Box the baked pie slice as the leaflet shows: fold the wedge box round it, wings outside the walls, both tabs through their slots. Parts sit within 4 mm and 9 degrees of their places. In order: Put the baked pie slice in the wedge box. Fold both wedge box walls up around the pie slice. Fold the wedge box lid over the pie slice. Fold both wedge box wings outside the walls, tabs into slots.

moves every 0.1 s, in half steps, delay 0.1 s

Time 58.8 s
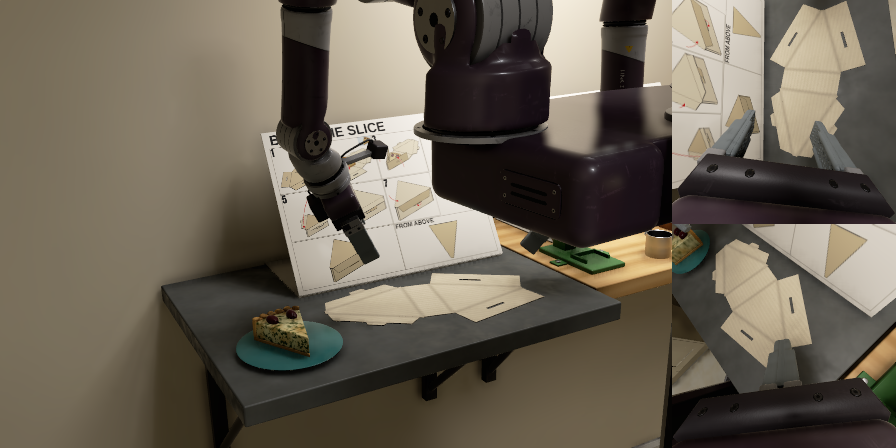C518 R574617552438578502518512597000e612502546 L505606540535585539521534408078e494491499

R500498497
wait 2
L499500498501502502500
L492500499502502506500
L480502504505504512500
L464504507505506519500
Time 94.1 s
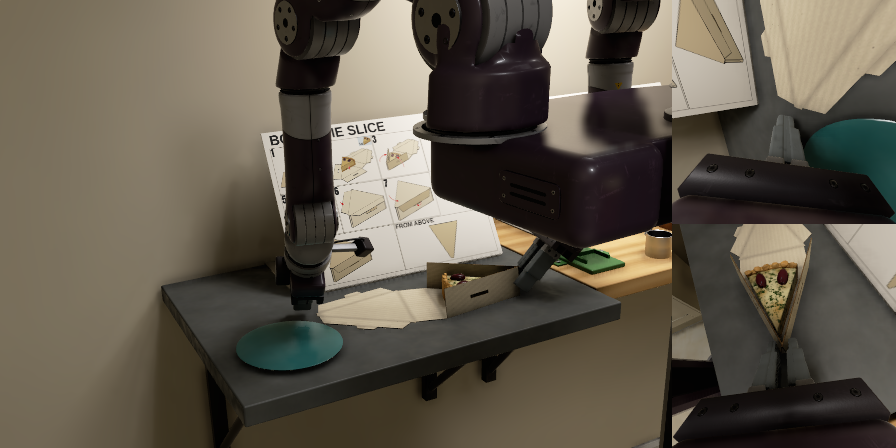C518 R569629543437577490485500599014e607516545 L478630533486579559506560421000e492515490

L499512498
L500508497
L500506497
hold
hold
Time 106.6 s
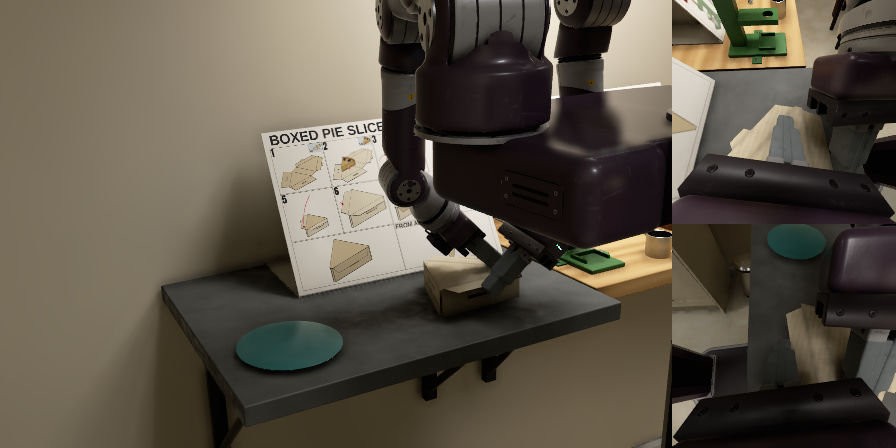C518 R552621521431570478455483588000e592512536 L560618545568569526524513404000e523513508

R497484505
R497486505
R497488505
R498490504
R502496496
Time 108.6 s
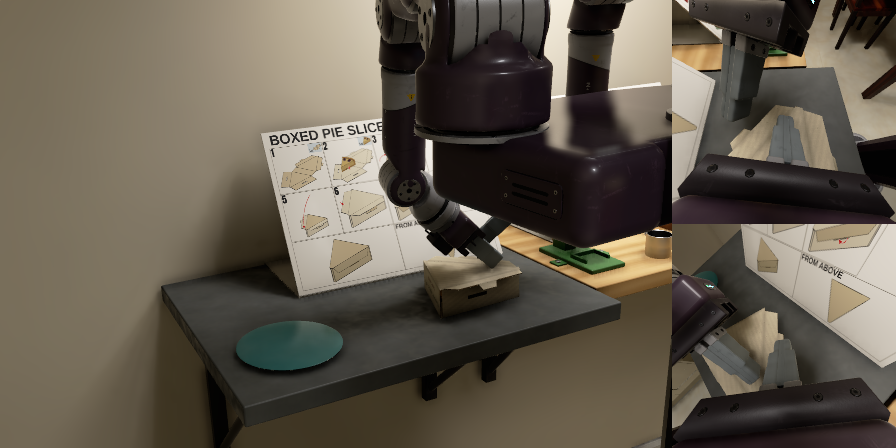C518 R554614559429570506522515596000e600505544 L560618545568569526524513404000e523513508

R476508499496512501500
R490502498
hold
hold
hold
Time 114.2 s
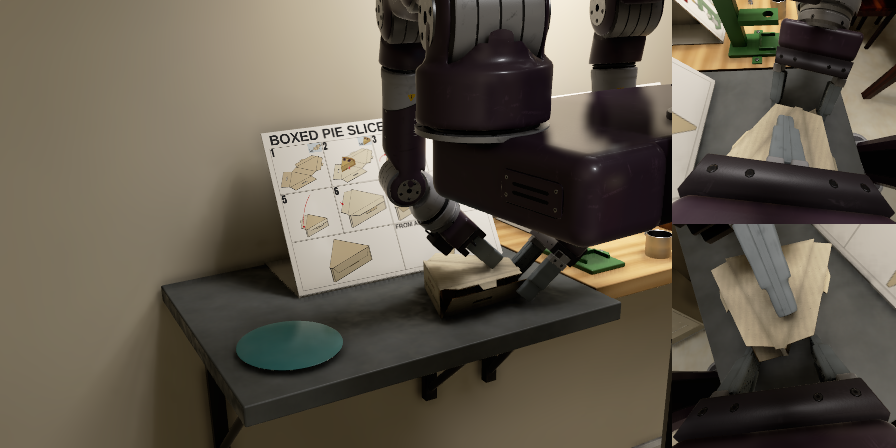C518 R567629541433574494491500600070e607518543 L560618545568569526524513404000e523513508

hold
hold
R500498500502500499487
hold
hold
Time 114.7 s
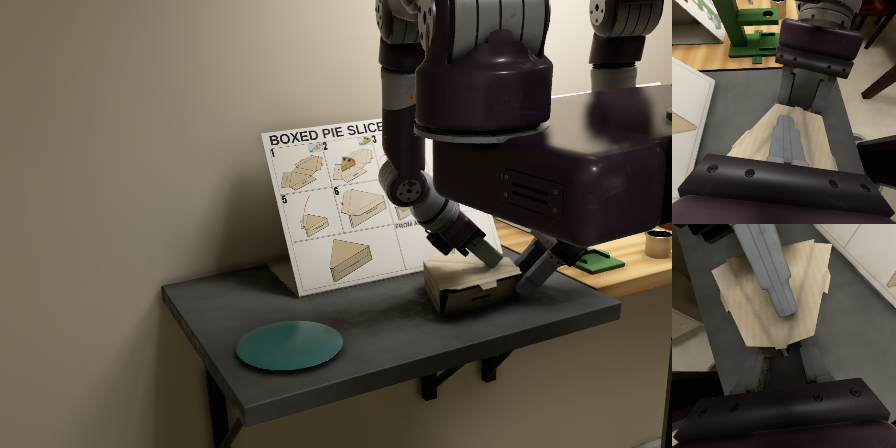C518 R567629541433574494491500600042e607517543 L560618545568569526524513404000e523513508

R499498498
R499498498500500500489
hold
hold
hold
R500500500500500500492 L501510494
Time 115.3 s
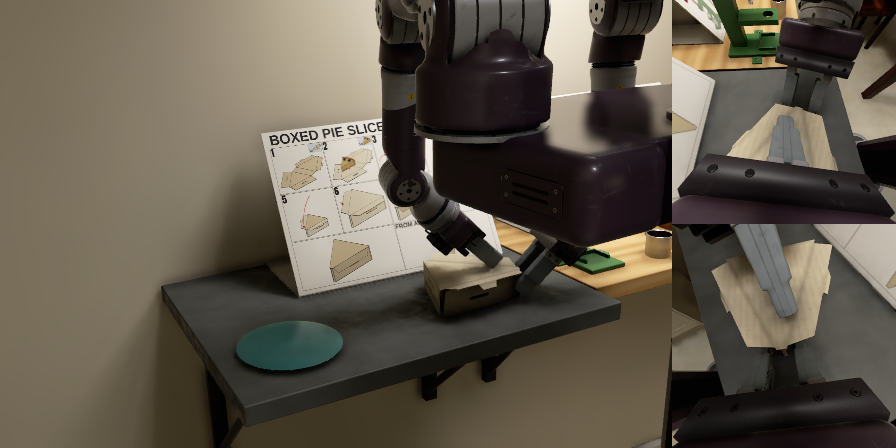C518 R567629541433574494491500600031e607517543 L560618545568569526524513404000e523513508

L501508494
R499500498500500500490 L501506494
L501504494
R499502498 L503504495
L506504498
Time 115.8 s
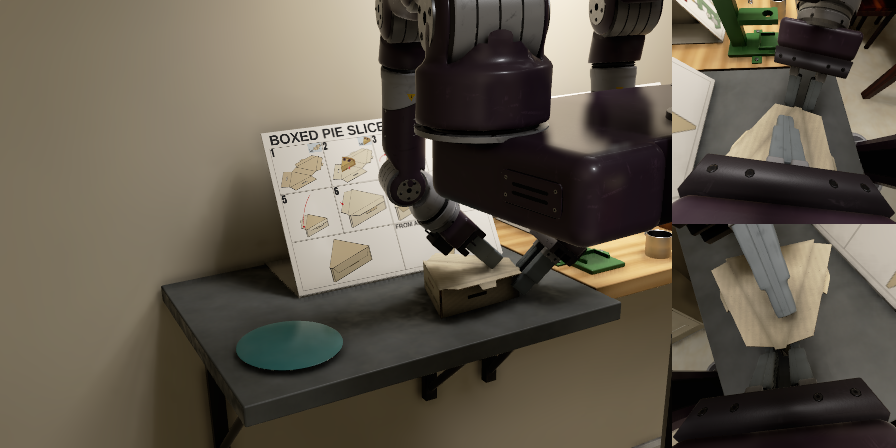C518 R567629541433574494491500600019e607517543 L560618545568569526524513404000e523513508

L506504498
L503506497
L500510497
L499512496
hold
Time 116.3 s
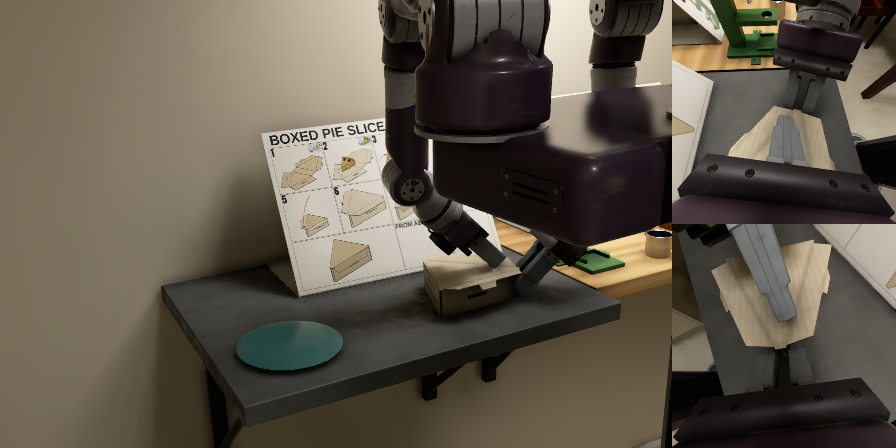C518 R567629541433574494491500600019e607517543 L561618545567569526524513404000e524513508

L499514496
hold
hold
hold
R499500498499500498540
R499500498499500498540
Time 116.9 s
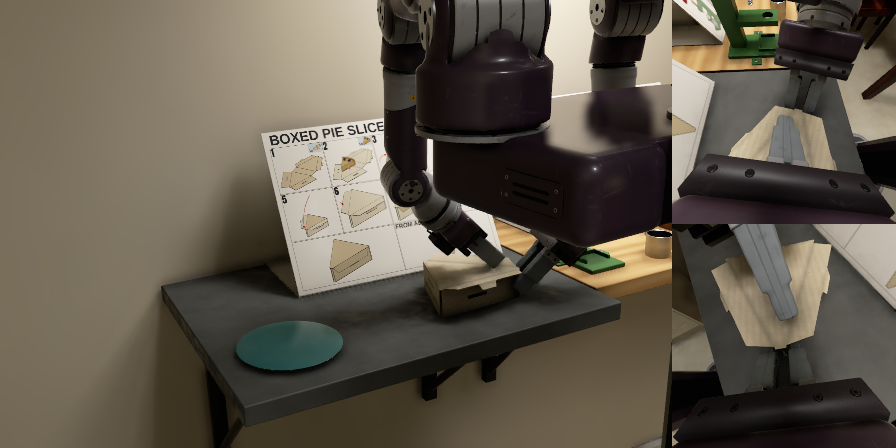C518 R567629541433574494491500600019e607518543 L561618545568569527524513404000e523513508

R499500498500500500540
R499500498500500500540
hold
hold
R502488499501500502500
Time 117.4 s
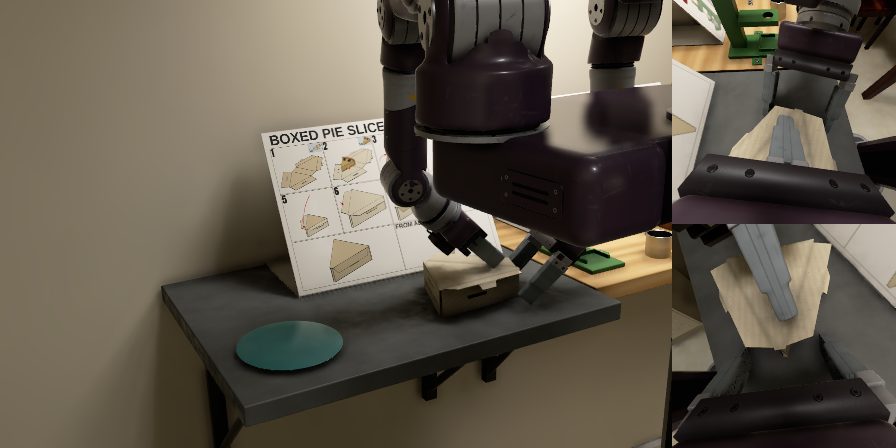C518 R567629541433574494491500600094e607518543 L561618545568569527524513404000e523513508

R503468497
R497452497501500504500
R487442497499500506500
R475448498499500506481
R461460496498500504500
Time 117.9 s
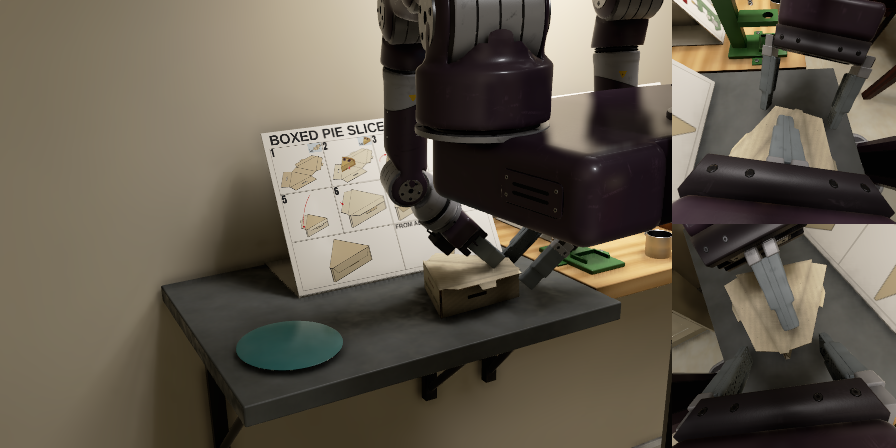C518 R566621541431572495492499600094e607510543 L561618545568569526524513404000e523513508

R464476494498500504500
R479488497
hold
hold
hold
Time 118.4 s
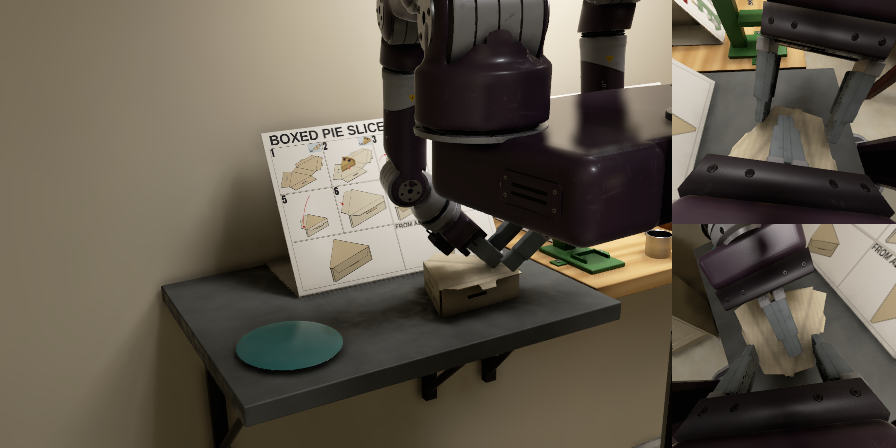C518 R560615540430571494492500600075e602505541 L561618545568569527524513404000e523513508

hold
R500516500
R499534498
R499542498
R499542498
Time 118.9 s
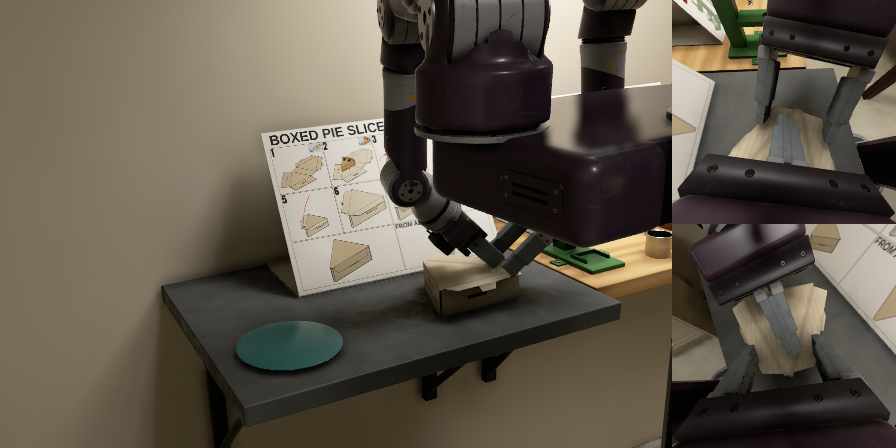C518 R560620540429570494492500600075e602511542 L561618545568569527524513404000e523513508

R500538500
R500534497500500500494
R500522500
R500512497500500500490 L502512493
R500506500 L502506493
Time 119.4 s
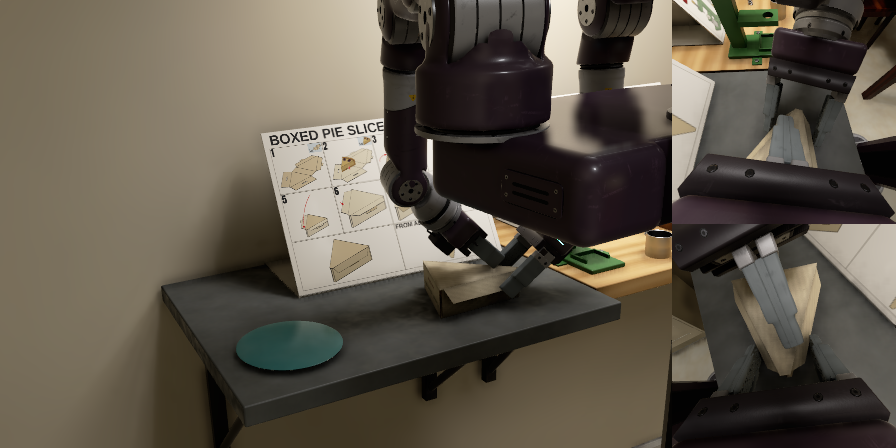C518 R560627540429570494491500600069e603518542 L561618545568569527524513404000e523513508

L502500493
R499498498 L501496494
R499492498 L500492497
R499488498 L499486498
R499488496 L500486497
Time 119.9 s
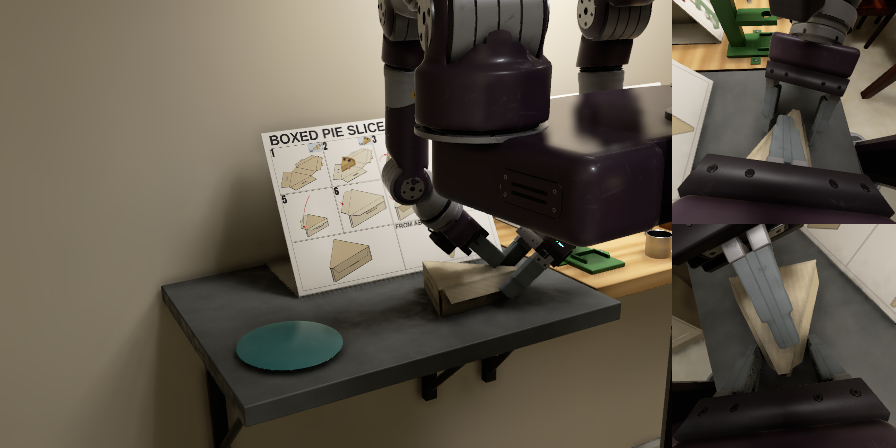C518 R560628541429570494491500600065e603518542 L561618544567569526524512404000e524512508

R499492496 L499490496
R499496496
hold
R500498497502500499495
hold
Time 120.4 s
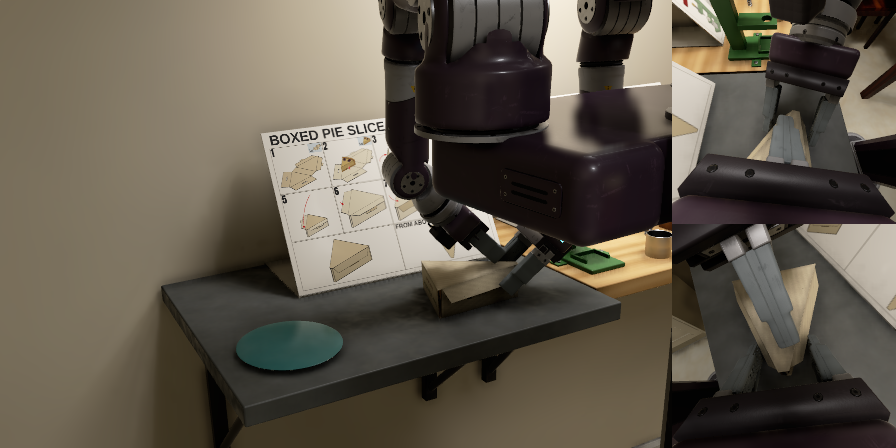C518 R560626541429570494491500600065e603517542 L561616544567570526524512404000e524510508

R499500498500500500500
hold
hold
R500498497
R500498497500500500496
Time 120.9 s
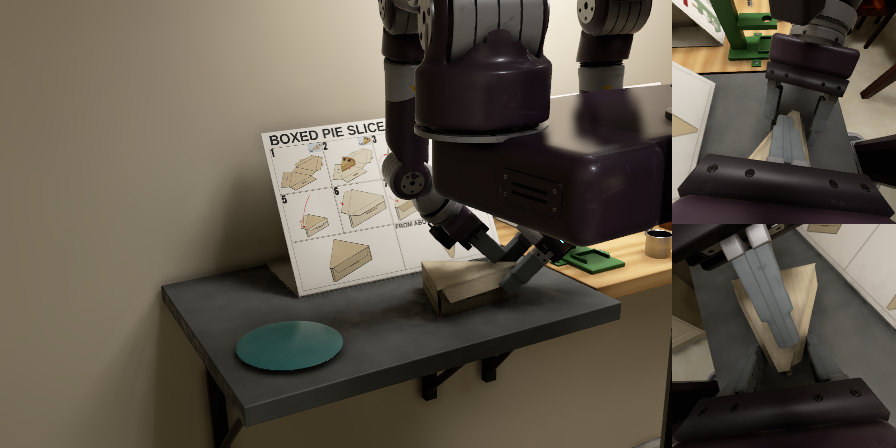C518 R560626541429570494491500600061e603517542 L561616544567570526524512404000e524510508

hold
hold
hold
R499500496500500500496 L500502497
R499504496 L500506497
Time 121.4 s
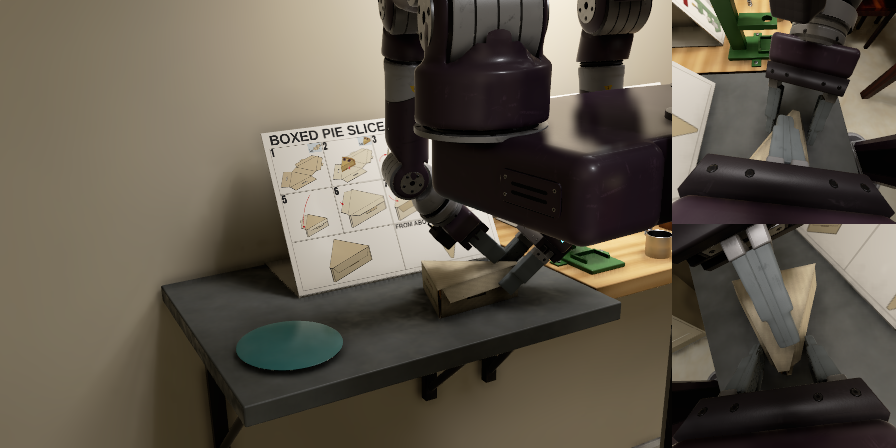C518 R560626541429570494491500600057e603516542 L561616544567570526524512404000e524510508

R499506498500500500495 L500510497
R499508498 L500510497
R499506498502500499492 L500510497
L497508497
R499502498 L497508497
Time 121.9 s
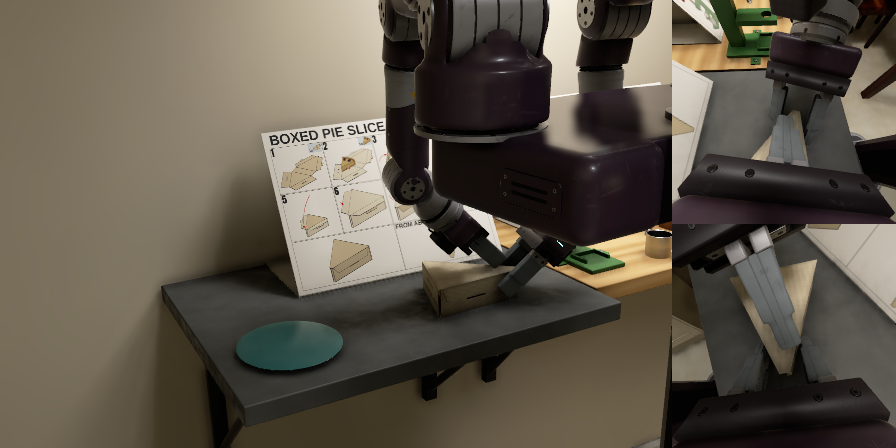C518 R560628541429570494491500600045e602518542 L561618545567569526524513404000e524512508

hold
R499502498500500500540
R499502498500500500540
R499500498500500500532
L501508494
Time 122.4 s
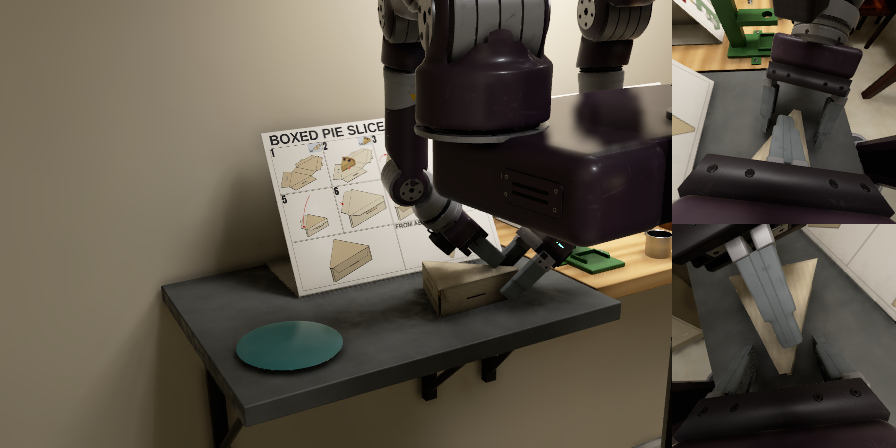C518 R560628541429570494491500600085e602519542 L561618545568569526524513404000e524513508

hold
hold
hold
hold
R511480501 L489490491
R524458501502502499500 L477468488500500503540
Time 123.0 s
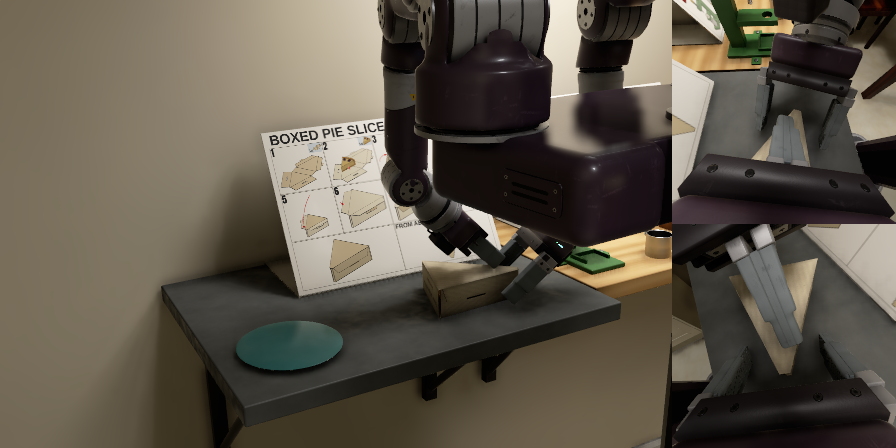C518 R561627541429570494491500600094e603517542 L560618544567569526524512404000e523512508

R538440502508506494500 L462442492502496509540
R548430504511510488500 L451430491503490519540
R554426505514514486500 L444426495504488523540
R554430505516514484500 L442428496504488523540
R548440504513512487500 L448440500503490519515
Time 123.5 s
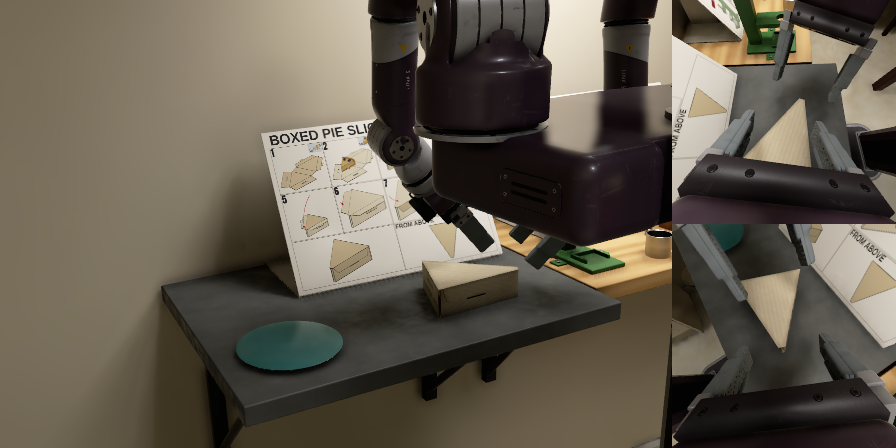C518 R573610543436577508501490599094e611497538 L548601543554577533530519406092e520491503

R538454505509508489500 L457454502503492516500
R521472503505506493500 L474472503
L492488499501498504500
hold
hold
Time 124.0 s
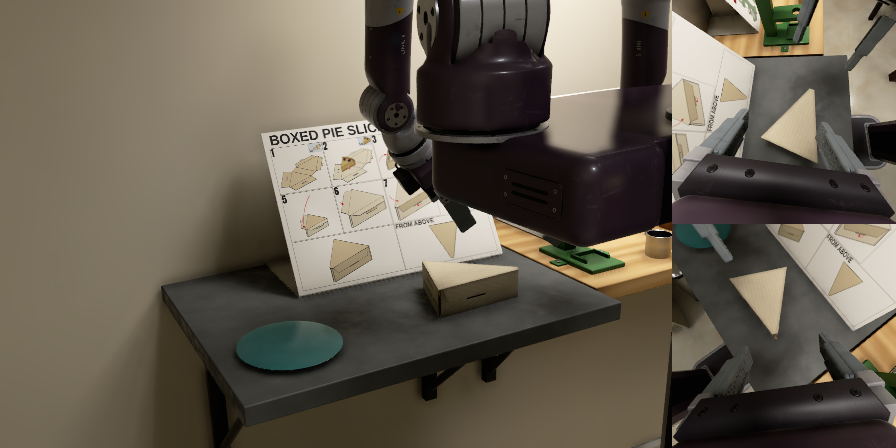C518 R578604544441579514505486599094e614489534 L542595544547581536532523408094e519483500

R500498497
hold
hold
hold
hold
hold
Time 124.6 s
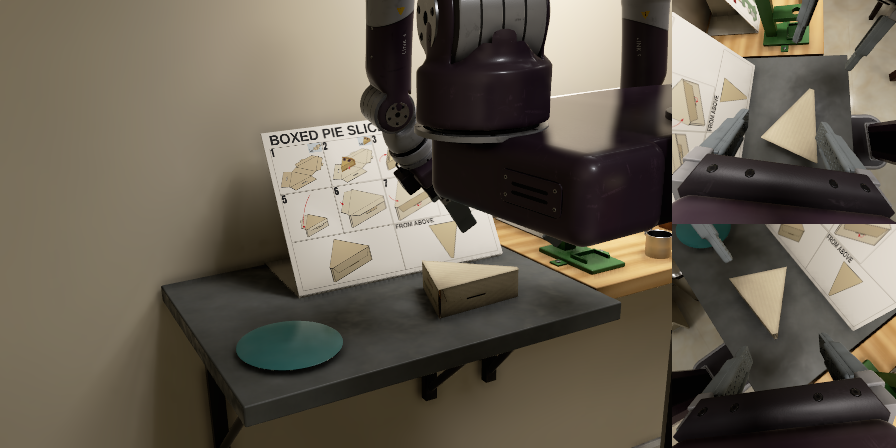C518 R578604543441579514505486599094e614489534 L542595544547581536532523408094e519483500

hold
hold
hold
hold
hold
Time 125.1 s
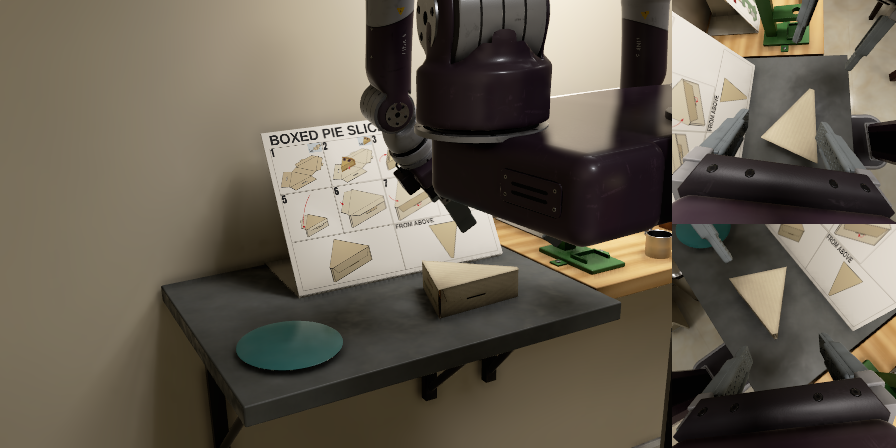C518 R578604544441579514505486599094e614489534 L542595544547581536532523408094e519483500

done
